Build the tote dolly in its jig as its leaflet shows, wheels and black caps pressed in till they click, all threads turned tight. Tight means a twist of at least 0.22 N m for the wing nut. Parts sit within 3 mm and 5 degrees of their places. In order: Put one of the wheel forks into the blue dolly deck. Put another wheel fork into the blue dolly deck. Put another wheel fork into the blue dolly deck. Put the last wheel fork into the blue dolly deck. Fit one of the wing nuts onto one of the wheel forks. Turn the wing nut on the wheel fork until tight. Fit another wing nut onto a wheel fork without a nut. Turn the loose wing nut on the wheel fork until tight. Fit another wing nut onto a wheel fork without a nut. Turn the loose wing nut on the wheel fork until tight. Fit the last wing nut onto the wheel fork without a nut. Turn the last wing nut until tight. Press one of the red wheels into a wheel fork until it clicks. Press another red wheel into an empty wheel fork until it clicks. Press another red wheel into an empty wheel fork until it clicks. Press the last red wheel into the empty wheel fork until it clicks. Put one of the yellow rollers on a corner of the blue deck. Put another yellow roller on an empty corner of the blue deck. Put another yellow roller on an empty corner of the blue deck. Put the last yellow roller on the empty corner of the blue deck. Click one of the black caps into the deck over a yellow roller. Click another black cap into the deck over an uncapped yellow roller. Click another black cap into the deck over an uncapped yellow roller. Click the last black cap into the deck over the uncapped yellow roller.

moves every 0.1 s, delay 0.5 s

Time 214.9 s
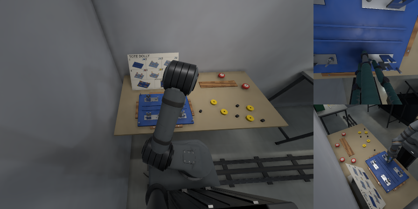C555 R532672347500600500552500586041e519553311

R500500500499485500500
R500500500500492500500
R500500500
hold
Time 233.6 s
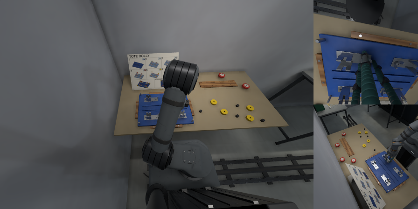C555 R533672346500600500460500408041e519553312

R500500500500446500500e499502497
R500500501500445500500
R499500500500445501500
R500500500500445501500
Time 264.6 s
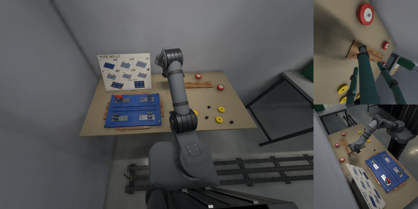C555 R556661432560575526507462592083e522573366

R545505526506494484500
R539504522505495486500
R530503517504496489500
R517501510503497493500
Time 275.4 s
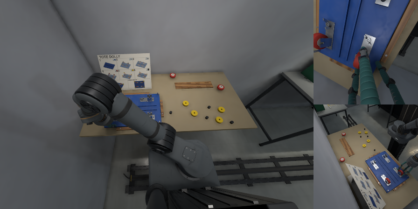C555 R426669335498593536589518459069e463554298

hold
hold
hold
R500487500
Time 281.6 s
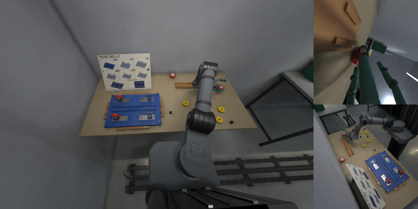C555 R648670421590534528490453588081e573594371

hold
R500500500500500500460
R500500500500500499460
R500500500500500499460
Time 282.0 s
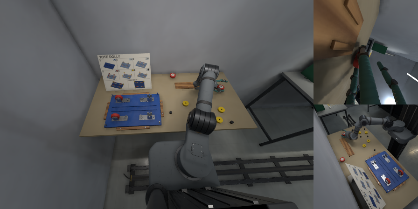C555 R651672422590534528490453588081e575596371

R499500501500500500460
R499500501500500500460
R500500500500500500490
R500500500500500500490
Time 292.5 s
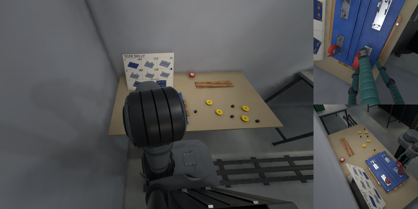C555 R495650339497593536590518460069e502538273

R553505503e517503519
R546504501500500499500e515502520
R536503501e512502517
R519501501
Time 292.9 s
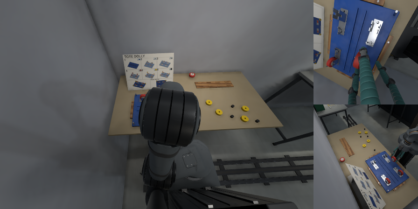C555 R520652340497593536590519460069e509540275

R506500500
hold
hold
R500502501500499496500
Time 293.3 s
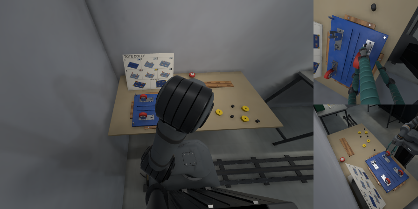C555 R538653341497593536590518460069e515541282

R500504501500499492500
R499505501501500492500
R499505500501500495500
R500506500
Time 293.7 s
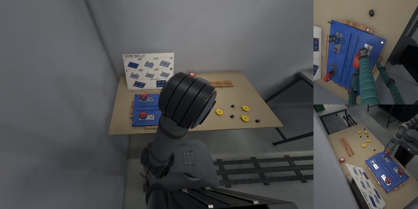C555 R539653341499593536590517460069e516541283

R501507500
R500508500
R500508500
R500509500
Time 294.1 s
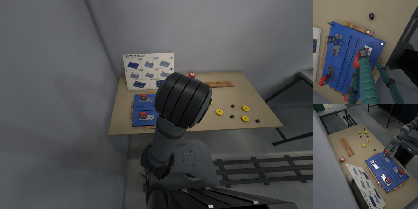C555 R539655341507593536591508460069e514541283

R500510500
R500513500
R500515499
R500513500
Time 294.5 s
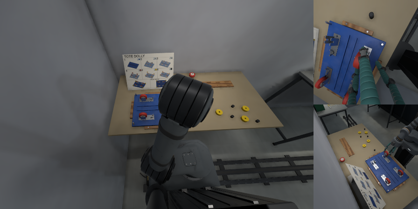C555 R539659341507593536591508460069e516543284

R500511500
R500511500
R498512499e503504511
R499508499e504500513
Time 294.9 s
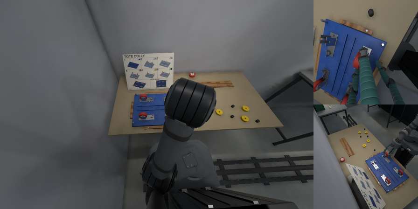C555 R539665341507593536591509460069e520547285

R499509500e505503513
R499509499e503504506
hold
R499506499
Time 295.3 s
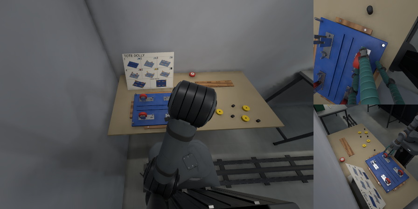C555 R539667341507593537591509460069e521548286

hold
hold
R499503499
R499501499
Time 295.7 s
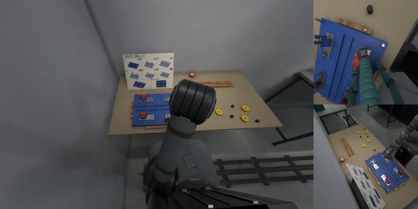C555 R539669342507592538591509460069e522549289

R499499499
R499498499
hold
R499498499
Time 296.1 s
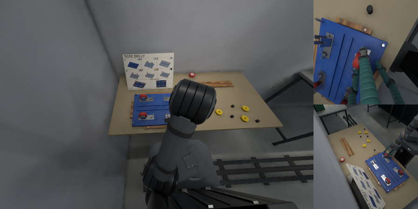C555 R539669342507592538591509460069e522549289

hold
hold
R499498499500499500511
hold
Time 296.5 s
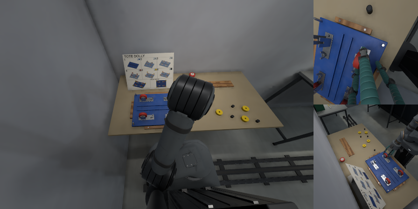C555 R539669341508593536591508460069e521548290

hold
hold
hold
hold
R500492500
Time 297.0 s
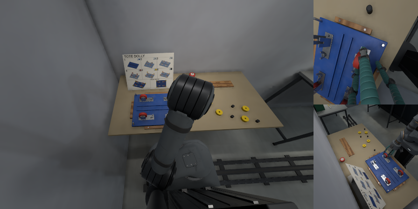C555 R539669341508593536591508460077e521548291

R500484500
R499482501
R499483501
R500482501
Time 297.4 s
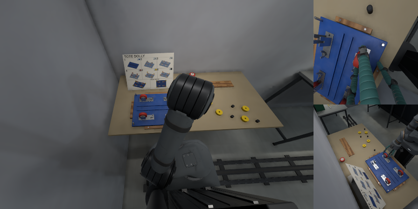C555 R539668341507593536591508460080e521548291

R501480502
R502479507
R504479513
R505480516e494498496
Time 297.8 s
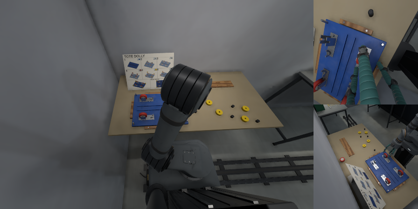C555 R539660341508593536592508460080e516541290

R505480515e497500495
R503486508
R501494505
hold
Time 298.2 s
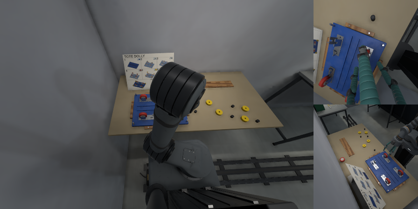C555 R540652344508593536591508460080e511538288

hold
hold
hold
R507503513503502502503
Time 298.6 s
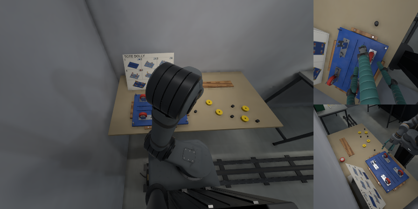C555 R541646349507593536591508460080e510538287

R514505527506505505500
R519507538508507508500
R522507544510507509500e531516526
R523507548511508510500e533522525
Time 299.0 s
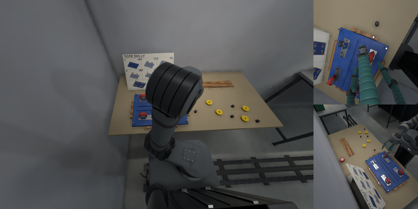C555 R541646349507593536591509460080e510538287

R524507548512508511500e533522526
R525507549512508511500e533524528
R525507551511508511500e531526528
R524507550511508512500
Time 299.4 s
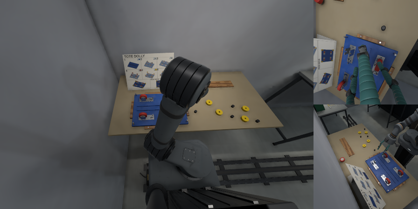C555 R548649364501589545586522454083e520542297

R524507549511507512500
R524507550511507512500
R525508550511507512500
R524508550511507513500
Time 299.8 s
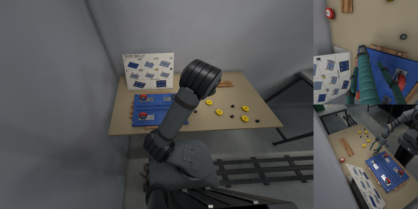C555 R559653385493581558575543449083e535553310

R524507550510506513500
R524507550510506513500
R525508550510506514500
R525508549510506514500
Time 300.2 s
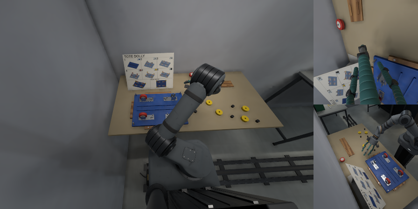C555 R571657409484569571558565450083e549566324

R525508549509505514500
R524508549509505514500
R523508548509505514500
R520507541508504512500
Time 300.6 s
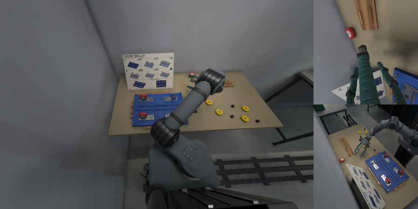C555 R580660428478557579541579455083e562582338

R516505532506503510500
R509501517
hold
R499499501501501500500
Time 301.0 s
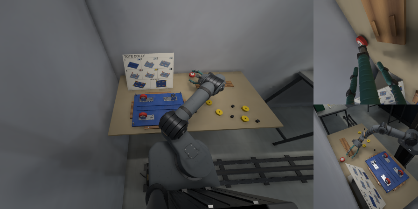C555 R590663449472542587520591463083e575600350

hold
hold
hold
hold
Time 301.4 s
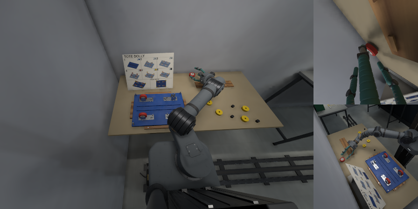C555 R595665457471535589511594467083e581609355

R498506509
R497513519500500501500
R496515519
R497510513
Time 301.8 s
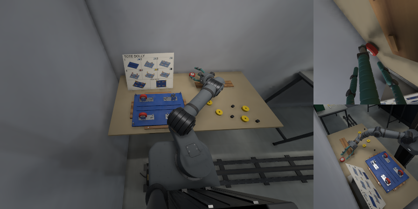C555 R595665458471534589511594467083e581609355

R497505509
R498505507
R499504505
R500502502
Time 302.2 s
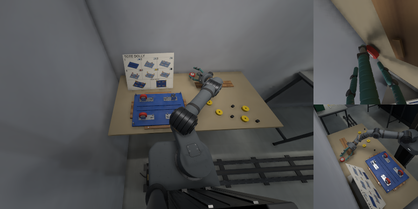C555 R593669464470534589510594467083e581614358

hold
R500500500
R500501501500500500460
R500501501500500500460
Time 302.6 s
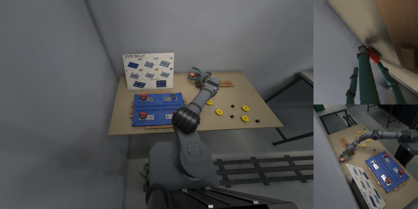C555 R592671467471534589510594467083e581617360

R500500500500500500460
R500499500500500500460
R500500500500500500460
R500500500501500500460
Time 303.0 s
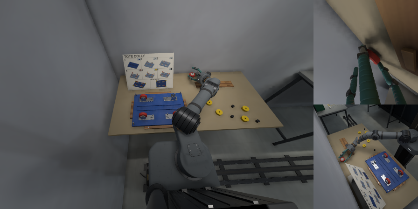C555 R592671467471534589510594467080e582618361

R500500500501500500460
R500499500500500500500
hold
hold
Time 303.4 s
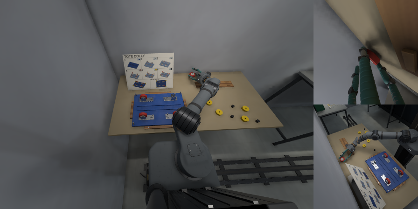C555 R592671467471534589510594468069e582618361

hold
hold
hold
hold
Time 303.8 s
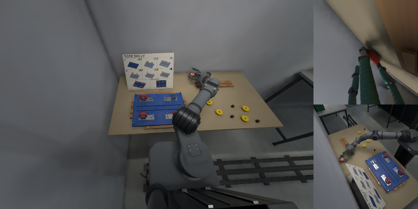C555 R593671467471534590510594468069e582618361

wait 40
R500498500
R500486499
R498473498499500500500
R493464490494500499500
R487463482489500498500
R481472476484500498500
R478484472482500498500
R479493470481500498500
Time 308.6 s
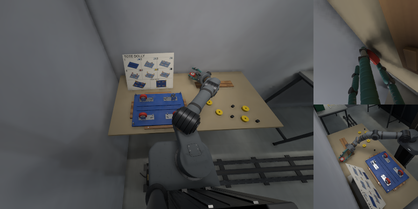C555 R592667467471534590510594468069e580613360

R478497470481501498500
R477499471480501498500
R477500470480501497500
R478500470481501497500
